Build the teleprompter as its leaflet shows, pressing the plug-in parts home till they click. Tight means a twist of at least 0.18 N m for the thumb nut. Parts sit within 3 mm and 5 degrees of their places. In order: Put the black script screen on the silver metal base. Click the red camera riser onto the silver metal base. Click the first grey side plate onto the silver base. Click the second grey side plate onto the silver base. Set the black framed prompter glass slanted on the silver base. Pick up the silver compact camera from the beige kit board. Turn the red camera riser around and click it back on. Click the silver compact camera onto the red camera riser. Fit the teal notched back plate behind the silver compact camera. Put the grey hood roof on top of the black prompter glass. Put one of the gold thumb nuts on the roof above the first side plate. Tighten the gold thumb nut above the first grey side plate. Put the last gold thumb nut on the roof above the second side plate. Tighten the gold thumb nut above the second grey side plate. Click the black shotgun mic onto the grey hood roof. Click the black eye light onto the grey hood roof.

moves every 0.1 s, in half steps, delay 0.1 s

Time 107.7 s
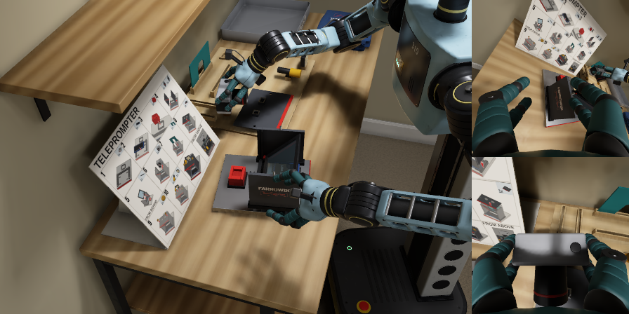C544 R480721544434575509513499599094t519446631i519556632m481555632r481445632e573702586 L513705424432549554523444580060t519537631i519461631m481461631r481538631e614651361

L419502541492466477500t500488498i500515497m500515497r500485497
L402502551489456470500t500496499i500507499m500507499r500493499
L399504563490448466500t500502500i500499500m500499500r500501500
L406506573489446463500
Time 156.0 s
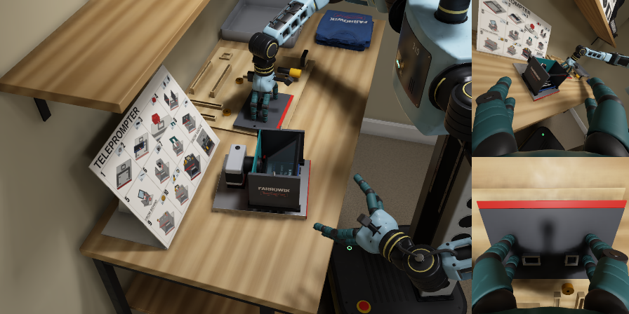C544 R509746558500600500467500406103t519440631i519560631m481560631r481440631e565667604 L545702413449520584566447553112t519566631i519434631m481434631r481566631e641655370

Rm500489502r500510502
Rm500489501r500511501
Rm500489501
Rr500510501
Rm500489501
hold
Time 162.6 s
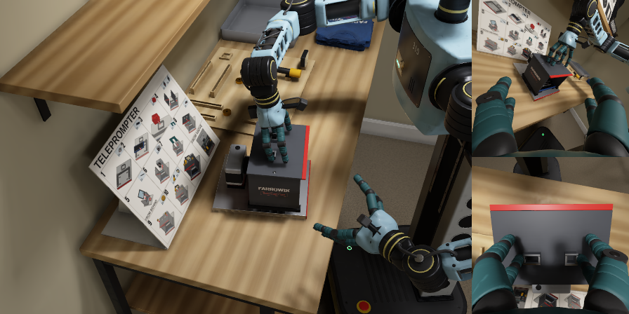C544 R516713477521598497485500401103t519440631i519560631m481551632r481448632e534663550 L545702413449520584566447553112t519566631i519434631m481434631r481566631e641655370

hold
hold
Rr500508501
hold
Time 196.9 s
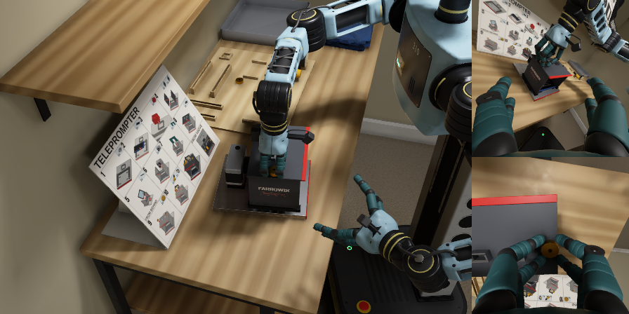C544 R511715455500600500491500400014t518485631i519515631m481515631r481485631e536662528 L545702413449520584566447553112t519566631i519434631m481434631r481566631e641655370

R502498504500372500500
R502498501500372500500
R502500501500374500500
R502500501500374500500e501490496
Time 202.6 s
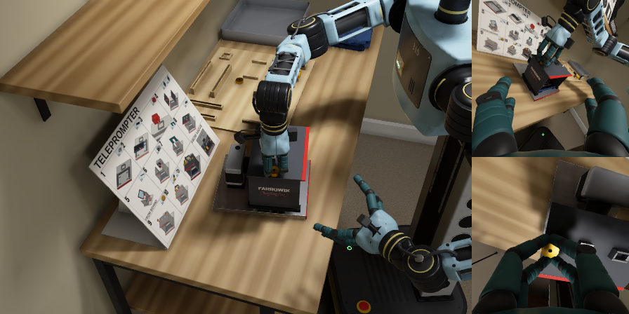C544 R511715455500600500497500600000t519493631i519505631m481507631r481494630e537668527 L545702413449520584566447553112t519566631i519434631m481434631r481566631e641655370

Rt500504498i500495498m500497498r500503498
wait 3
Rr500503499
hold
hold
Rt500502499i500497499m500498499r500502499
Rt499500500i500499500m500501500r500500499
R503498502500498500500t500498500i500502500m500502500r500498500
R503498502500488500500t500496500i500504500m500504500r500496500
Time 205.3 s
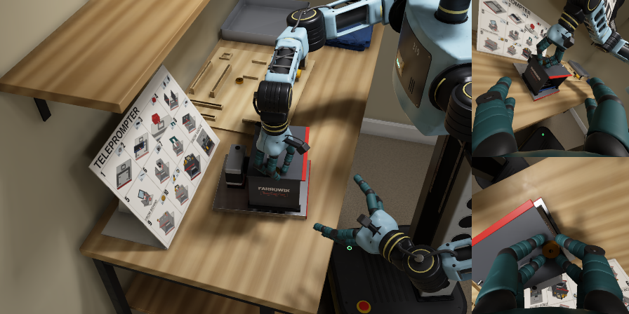C544 R511715455500600500445500416014t519485631i519515631m481515631r481485631e536662528 L545702413449520584566447553112t519566631i519434631m481434631r481566631e641655370

R500498503500374500500
R502498501500372500500e500488497
R503498502500372500500
R503498502500372500500
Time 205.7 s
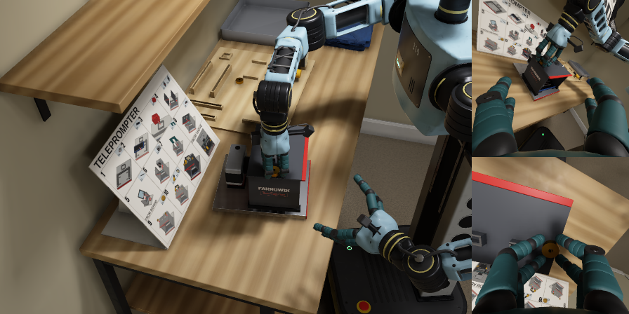C544 R511715455500600500520500402014t519485631i519515631m481515631r481485631e536661528 L545702413449520584566447553112t519566631i519434631m481434631r481566631e641655370

R503498502500372500500
R500500503500374500500
R500500503500374500500e501494496
R502500501500374500500
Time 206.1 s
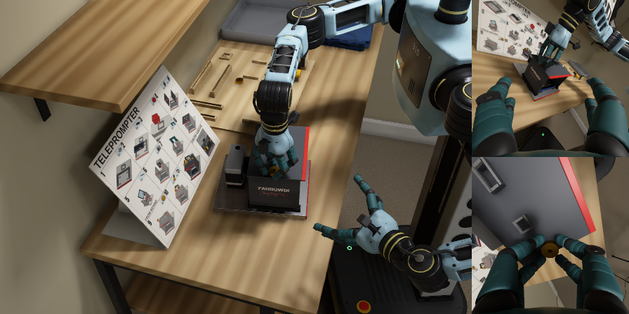C544 R511715455500600500583500445014t519485631i519515631m481515631r481485631e536660528 L545702413449520584566447553112t519566631i519434631m481434631r481566631e641655370

R503498502500372500500
R503498502500372500500
R503498502498372499500e500494500
R502498501498372499500
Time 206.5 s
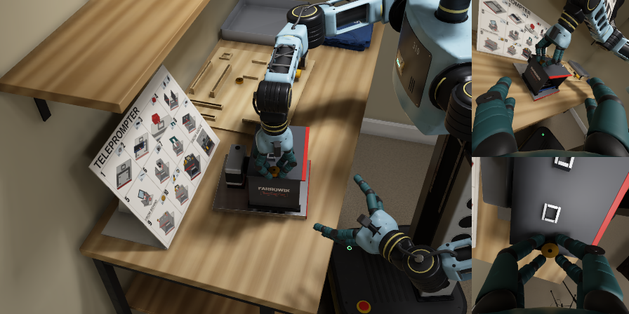C544 R511715455500600500600500510014t519485631i519515631m481515631r481485631e536660528 L545702413449520584566447553112t519566631i519434631m481434631r481566631e641655370

R500498503500374500500
R502498501499380502500
R503500502499416502500
hold
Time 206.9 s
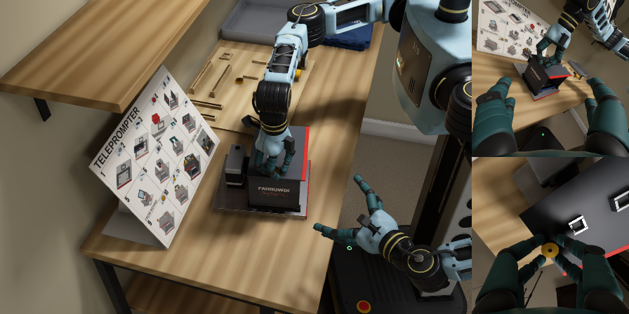C544 R511715455500600500557499582014t519485631i519515631m481515631r481485631e536659528 L545702413449520584566447553112t519566631i519434631m481434631r481566631e641655370

hold
R500498503500498500500
hold
hold
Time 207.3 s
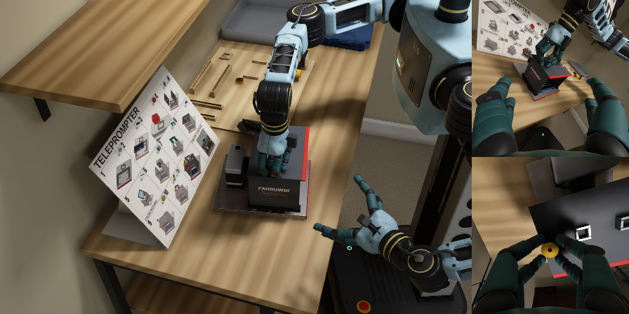C544 R511715455500600500540500592014t519485631i519515631m481515631r481485631e536659528 L545702413449520584566447553112t519566631i519434631m481434631r481566631e641655370

Rt500505500i500495500m500494500r500505500
hold
R502498501500502500500t500505500i500495500
Rt500505500i500495500m500494500r500505500
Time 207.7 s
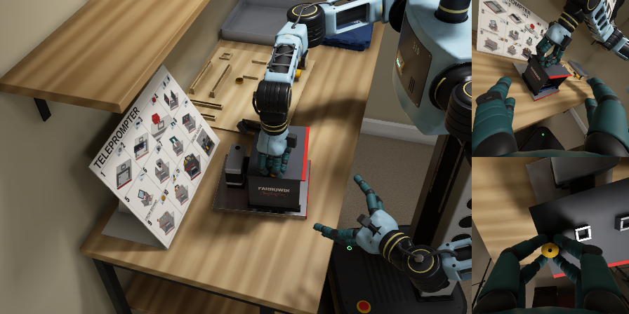C544 R511715455500600500540500591007t519489631i519511631m481511631r481489631e536659528 L545702413449520584566447553112t519566631i519434631m481434631r481566631e641655370

R502498501500506500500t500506500i500495500m500494500r500505500
R502498501499514502500t500506499i500495500r500505500
R502500501499548502500t500502499i500499499m500497498r500501499e500496500
R503500502500586500500t500504498i500494497m500493496r500505497
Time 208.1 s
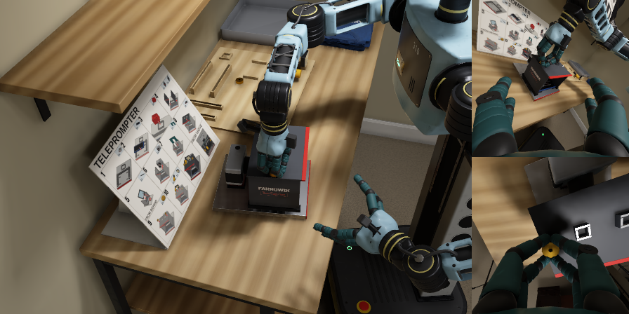C544 R511714455500600500546500589000t519493632i519508632m481507632r481492631e536659528 L545702413449520584566447553112t519566631i519434631m481434631r481566631e641655370

R502500504500614500500t500505498i500492497m500491496r500507497
R503498502500624500500
R502498501500628500500t500505498e501498498
R502498501500628500500
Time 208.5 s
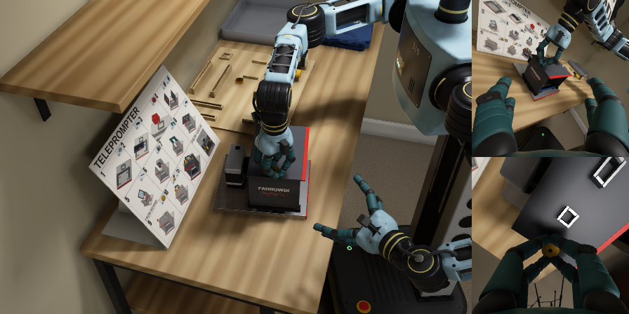C544 R511715455500600500591500540000t519494631i519506631m481506631r481494631e536659528 L545702413449520584566447553112t519566631i519434631m481434631r481566631e641655370

R502498501500628500500i500494497
R502498501500626500500
R502498501500626500500
R502498501500626500500
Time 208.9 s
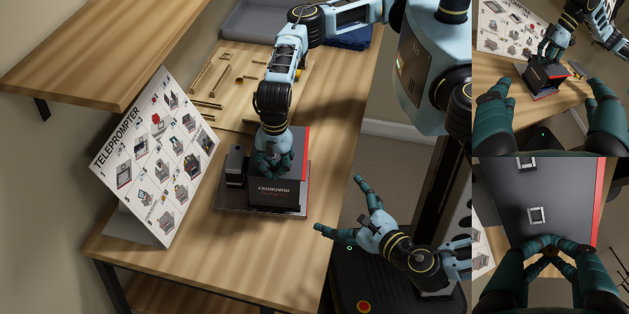C544 R511715455500600500593500464000t519495631i519505630m481506631r481494631e536660528 L545702413449520584566447553112t519566631i519434631m481434631r481566631e641655370

R502498501500628500500e503504500
R500498503500628500500
R500498503500628500500
R500498503500626500500e501502498
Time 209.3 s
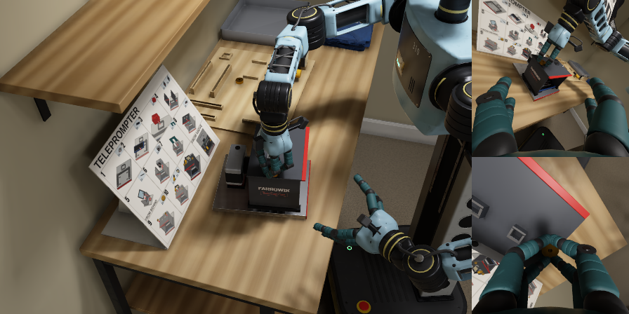C544 R511715455500600500550500413000t519495631i519505630m481506631r481494631e536661528 L545702413449520584566447553112t519566631i519434631m481434631r481566631e641655370

R502498501500626500500
R502498501500626500500
R502498501500628500500
R502498504500628500500e501506498
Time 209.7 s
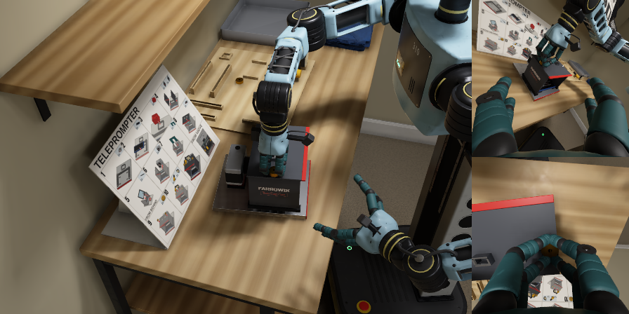C544 R511715455500600500475500403000t519495631i519504630m481506631r481494631e536662528 L545702413449520584566447553112t519566631i519434631m481434631r481566631e641655370

R502498504500628500500
R502498504500626500500
R503498502500626500500e501502498
R503498502499628502500
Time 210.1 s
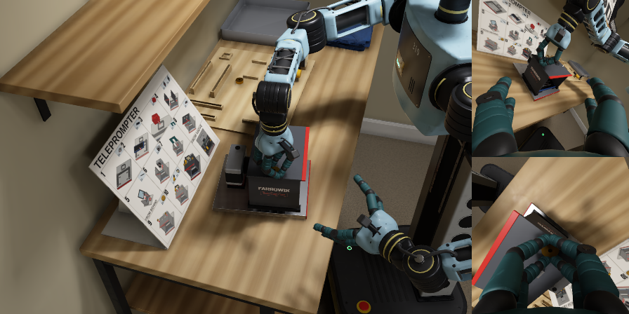C544 R511715455500600500409501458000t519495631i519504630m481506631r481494631e536663528 L545702413449520584566447553112t519566631i519434631m481434631r481566631e641655370

R502498501499628502500
R502498501500628500500
R503498502500628500500
R503498502500628500500
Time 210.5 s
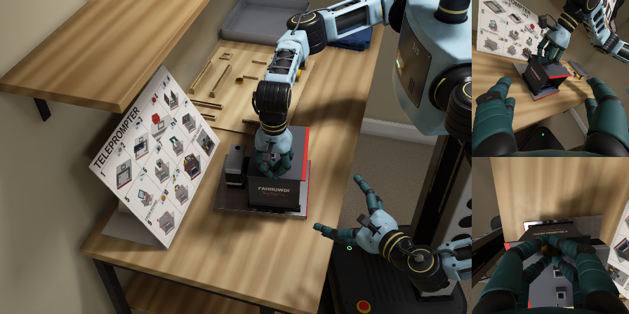C544 R511715455500600500403500525000t519493631i519504630m481508632r481495630e537664528 L545702413449520584566447553112t519566631i519434631m481434631r481566631e641655370

R503498502500628500500e501504498
R502498501500628500500
R503498500500628500500i500498499m500491496r500502499
R502498501500620500500m500492497
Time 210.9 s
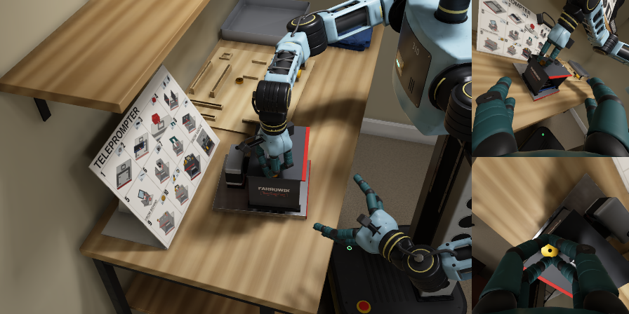C544 R511715455501600500448501586000t519494631i519503629m481507632r481497630e537666528 L545702413449520584566447553112t519566631i519434631m481434631r481566631e641655370

R503498502500584500500i500498500
R503498502502544501500m500490496
Ri500499500
Rm500488495
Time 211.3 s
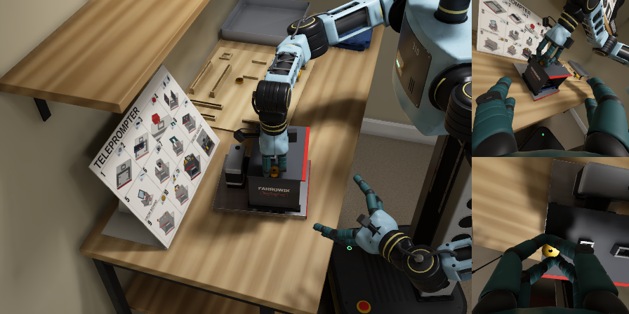C544 R511715455500600500500500600000t519491632i519500629m481510633r481502627e537668527 L545702413449520584566447553112t519566631i519434631m481434631r481566631e641655370

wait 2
Rt500504497i500504500m500493496r500493502
R503500502500500500500t500497499i500512502m500502498r500485504
R503498502500498500500t500492499i500518502m500509498r500480504
R503496502500494500500t500492499i500520503r500477505
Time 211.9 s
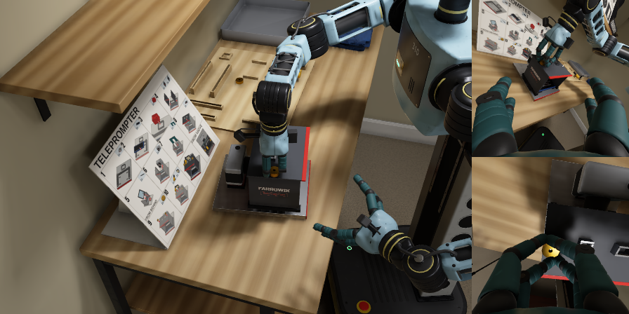C544 R511715455500600500502500600000t519489632i519501628m481510632r481502626e537668527 L545702413449520584566447553112t519566631i519434631m481434631r481566631e641655370

R502490504499478502500i500523505m500508500r500473506
R502488504500458500500i500523504m500504500r500474505
R500482503500446500500i500509502r500490502
R502476501500440500500i500499500r500501500
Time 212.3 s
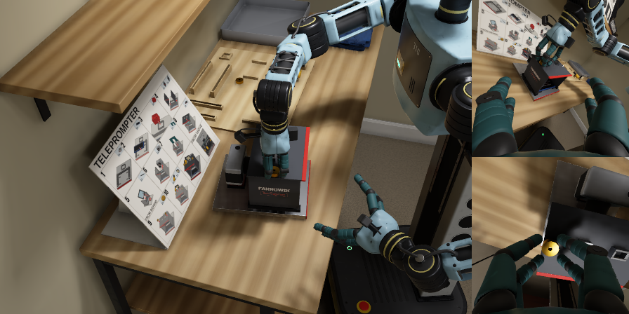C544 R511714455500600500489500599023t519481631i519521631m481519631r481479631e537667527 L545702413449520584566447553112t519566631i519434631m481434631r481566631e641655370

R503474502498434499500r500506500e496478499
R502472504498430499500
R500474510499430502500
R500476514499434502500
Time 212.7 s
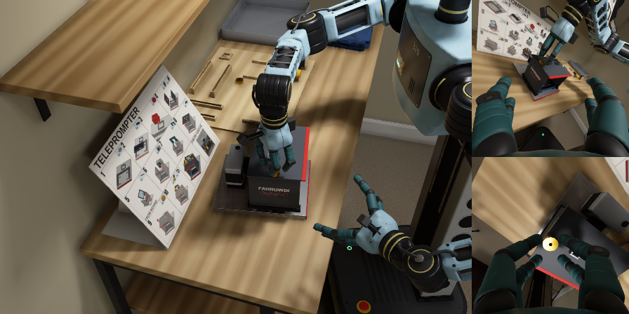C544 R511709455501600500451500587023t519481631i519520631m481520631r481480631e537664527 L545702413449520584566447553112t519566631i519434631m481434631r481566631e641655370

R499482526500446500500i500499500
R495488538500458500500
R492494563500464500500
R487496587500464500500
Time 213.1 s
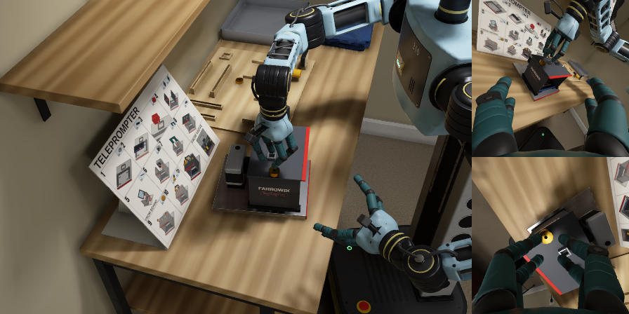C544 R510706459500600500424500565022t519481631i519519631m481520631r481481631e535662531 L545702413449520584566447553112t519566631i519434631m481434631r481566631e641655370

R486498603501464498500e489500591
R487500608501464498500
R488502607501464498500
R486504606501464498500
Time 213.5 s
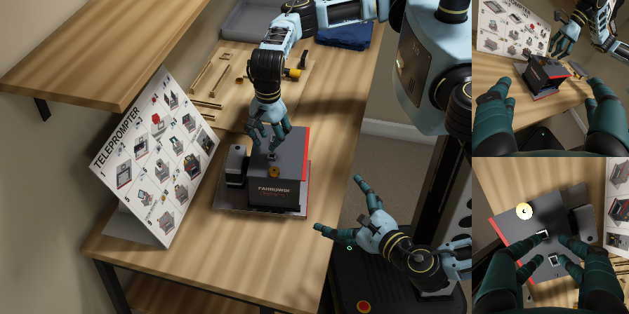C544 R508706475500600499411500546022t519481631i519519631m481520631r481481631e533663547 L545702413449520584566447553112t519566631i519434631m481434631r481566631e641655370

R486508606501464498500
R488512607501464498500
R488516607501464498500
R488518607501464498500
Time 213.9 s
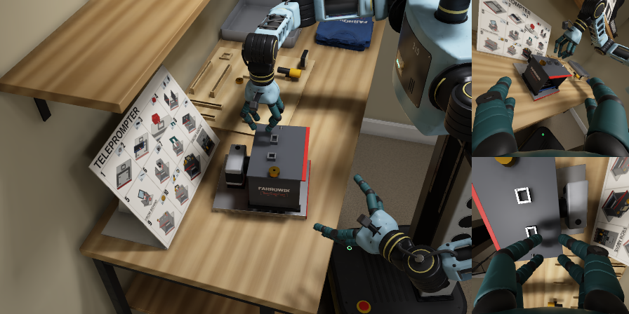C544 R505707493500600499403500525022t519481631i519519631m481520631r481481631e536664563 L545702413449520584566447553112t519566631i519434631m481434631r481566631e641655370

R486522606501464498500
R489524602500464500500
R489526598502464501500e534498566
R489526595502464501500e536496563
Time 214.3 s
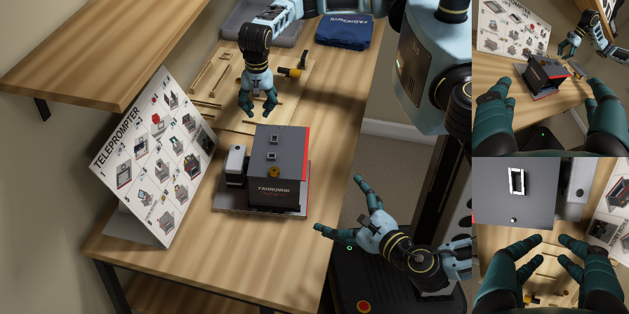C544 R503711512500600499400500503022t519481631i519519631m481520631r481481631e541666578 L545702413449520584566447553112t519566631i519434631m481434631r481566631e641655370

R487526594500466500500e535498554
R489528595501466498500e539498555
R489528598500464500500
R487528601502462501500
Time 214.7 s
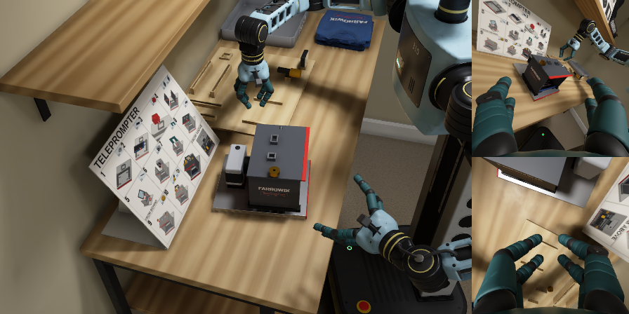C544 R500716528500600499402500481022t519481631i519519631m481520631r481481631e548666589 L545702413449520584566447553112t519566631i519434631m481434631r481566631e641655370

R486530606502462501500
R485530610500460500500
R484532612500460500500
R483532613500458500500
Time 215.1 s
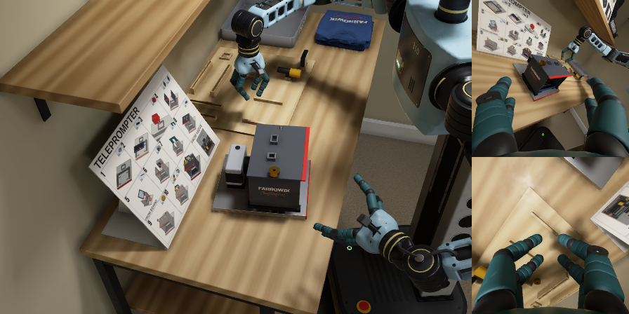C544 R498721547500600500409500458022t519481631i519519631m481520631r481481631e556665597 L545702413449520584566447553112t519566631i519434631m481434631r481566631e641655370

R484532612502458501500
R485530607502460501500
R486530603502462501500
R486528603502462501500
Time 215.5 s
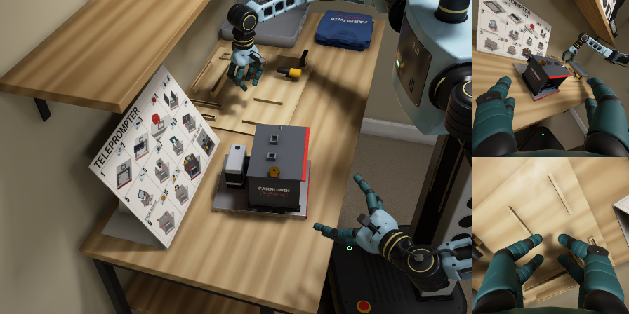C544 R495727566500600499423500437022t519481631i519519631m481520631r481481631e562665602 L545702413449520584566447553112t519566631i519434631m481434631r481566631e641655370

R486528603502462501500
R486528603502462501500e508496506
R486530603502462501500
R486530603502462501500
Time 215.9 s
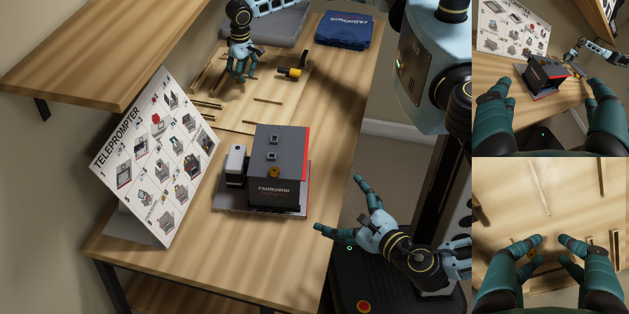C544 R492733585500600500439500420022t519481631i519519631m481520631r481481631e565666604 L545702413449520584566447553112t519566631i519434631m481434631r481566631e641655370

R488530585502468501500
R491528560502476501500
R497524532
R501518513502494501500
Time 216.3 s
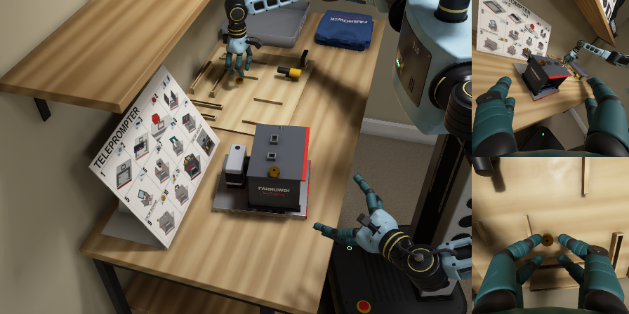C544 R489738600500600500457500410022t519481631i519519631m481520631r481481631e564666603 L545702413449520584566447553112t519566631i519434631m481434631r481566631e641655370

R500510503
R500504500
hold
hold
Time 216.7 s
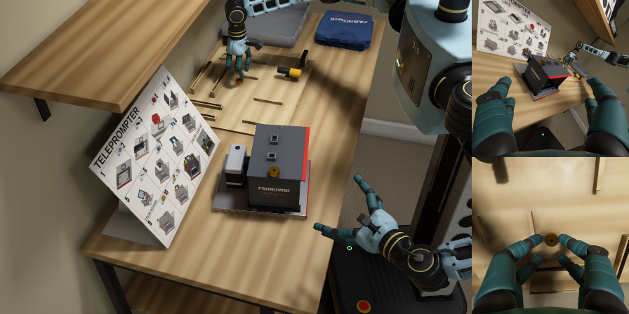C544 R489741602500600500459500409022t519481631i519519631m481520631r481481631e563667603 L545702413449520584566447553112t519566631i519434631m481434631r481566631e641655370

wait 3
R501500498
R501500496
hold
R501498498
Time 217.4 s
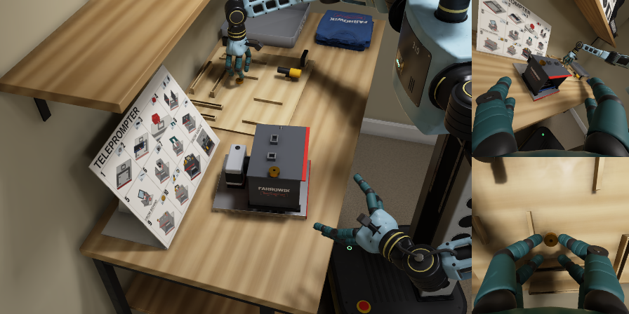C544 R489741602500600500459500409022t519481631i519519631m481520631r481481631e563668602 L545702413449520584566447553112t519566631i519434631m481434631r481566631e641655370

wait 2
R503516500500502500500
R503534500
R503546500497502500500
R502544501
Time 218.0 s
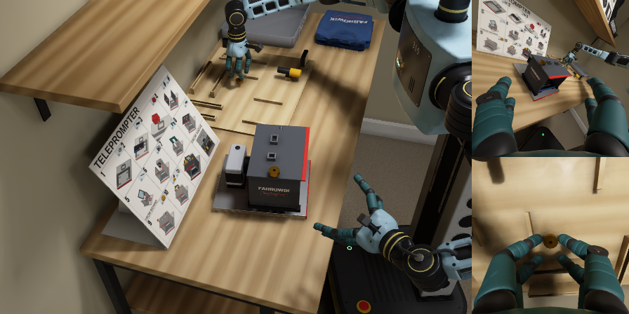C544 R489743602500600500458500409022t519481631i519519631m481520631r481481631e563669602 L545702413449520584566447553112t519566631i519434631m481434631r481566631e641655370

R502528501
hold
R503502500502500501500
hold
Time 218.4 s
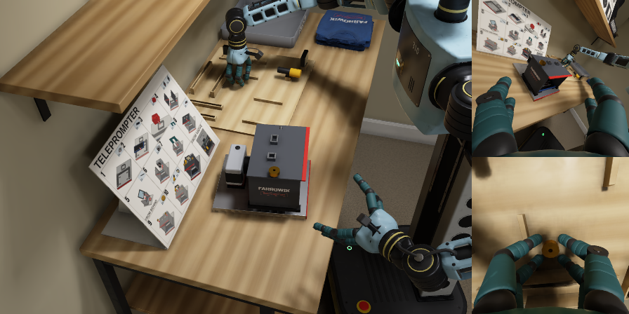C544 R489749602500600499458499409022t519481631i519519631m481520631r481481631e562671600 L545702413449520584566447553112t519566631i519434631m481434631r481566631e641655370

hold
Rt500504501i500495500m500495500r500506500
R500500500500502500500
Rt500505500i500495500m500495500r500506500
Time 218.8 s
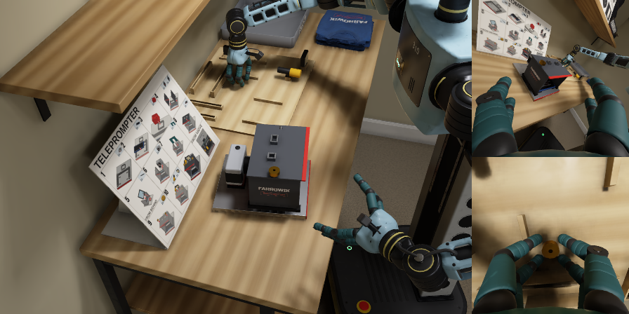C544 R489749602500600500458500409021t519481631i519518631m481519631r481482631e562671601 L545702413449520584566447553112t519566631i519434631m481434631r481566631e641655370

Rt500506500i500495500m500495500r500506500
R503498500500502500500t500506500i500495500m500495500r500506500
Rt500506500i500495500m500495500r500506500
Rt500506500i500495500m500495500r500506500
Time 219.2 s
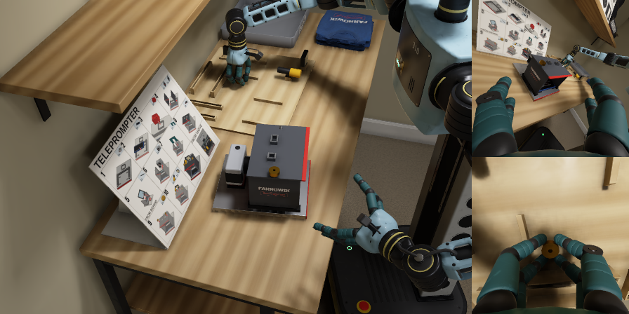C544 R489750602500600500457500410009t519487631i519513631m481513631r481488631e562671600 L545702413449520584566447553112t519566631i519434631m481434631r481566631e641655370

R502498501500502500500t500506500i500495500m500495500
Rt500502499i500498499m500497499r500503498
R500494500t500504497i500494497m500493497r500507496
R501474498500498500500t499502498i500496497m500496497r500505497
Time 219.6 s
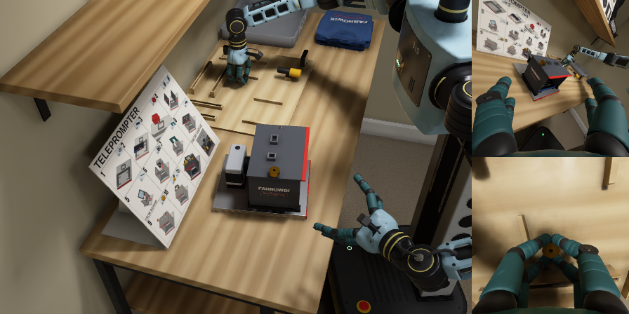C544 R489749602500600500456500410000t519494632i519509632m481509632r481493632e562671600 L545702413449520584566447553112t519566631i519434631m481434631r481566631e641655370

R503452495500494500500i500496498
R508444481500480500500m500496498r500505498
R514448463500466500500m500496499
R519456440500448500500t500502499i500495498
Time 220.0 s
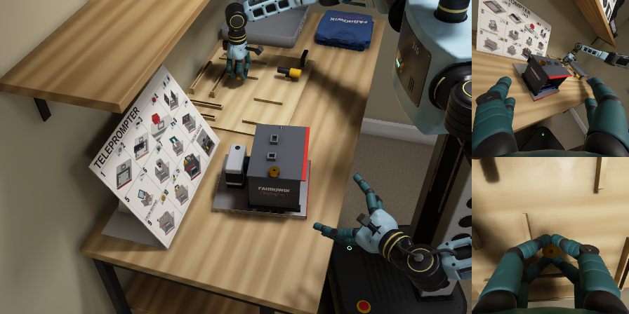C544 R489743601500600500460500408000t518494630i519508630m481508630r481494630e563669602 L545702413449520584566447553112t519566631i519434631m481434631r481566631e641655370

R523462423500436500500t500503499m500495498r500506498e509482511
R525468413500428500500i500494498m500494498e509486509
R527470411498424499500e504486505
R528470409498424499500
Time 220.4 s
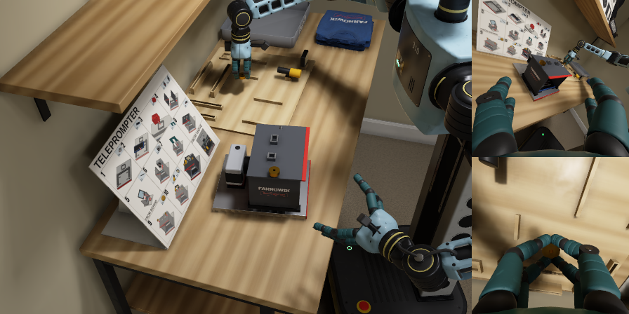C544 R492736589499600500494500400000t519494630i519508630m481508631r481495631e566666605 L545702413449520584566447553112t519566631i519434631m481434631r481566631e641655370

R528470409498424499500
R528470409498424499500
R528470409498424499500
R528468409498424499500
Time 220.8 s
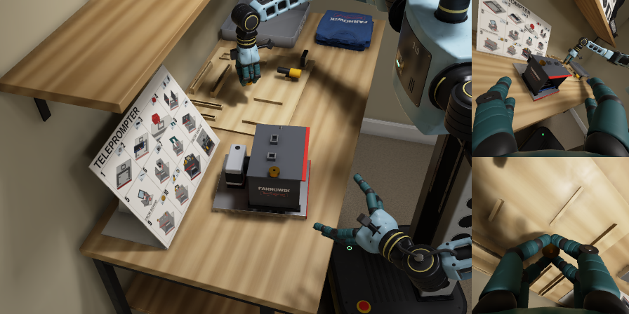C544 R496732575499600500534500406000t519494631i519507630m481508631r481495631e566664605 L545702413449520584566447553112t519566631i519434631m481434631r481566631e641655370

R528468409498424499500
R527470411500424500500
R528470409500424500500
R527470411500424500500
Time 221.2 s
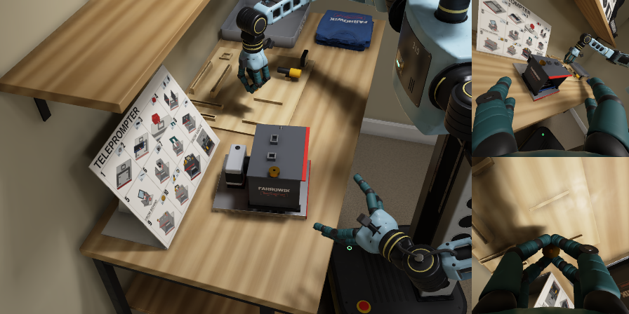C544 R502726556500600500577500436000t519494631i519507630m481508631r481495631e562664603 L545702413449520584566447553112t519566631i519434631m481434631r481566631e641655370

R528468409498424499500e464494472
R528468409498424499500e460494467
R527468411500424500500e458492463
R527470411500424500500
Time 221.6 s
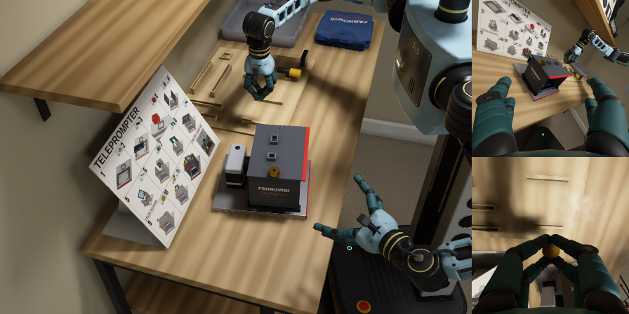C544 R506720540500600500598500478000t519494631i519507630m481508631r481495631e556664598 L545702413449520584566447553112t519566631i519434631m481434631r481566631e641655370

R528470412498424499500
R528470412498426499500
R527470414498426499500
R527470414500426500500
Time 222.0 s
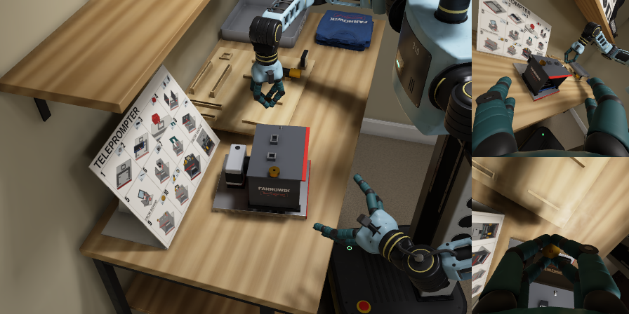C544 R511715524500600500597500525000t519494631i519507630m481508631r481495631e549663590 L545702413449520584566447553112t519566631i519434631m481434631r481566631e641655370

R527470411500426500500
R528470409500424500500
R527474414497426500500
R522488435497442500500e476490451
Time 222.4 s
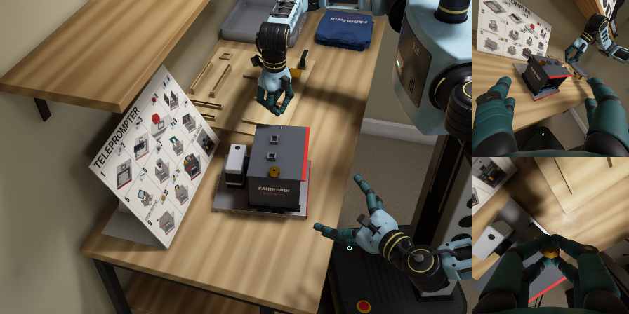C544 R515710508500600501576499565000t519494631i519507630m481508631r481495631e541662579 L545702413449520584566447553112t519566631i519434631m481434631r481566631e641655370

R515504459497462500500
R508516481
R505520493i500496498m500495498r500505498
R503514500t500502499m500496498
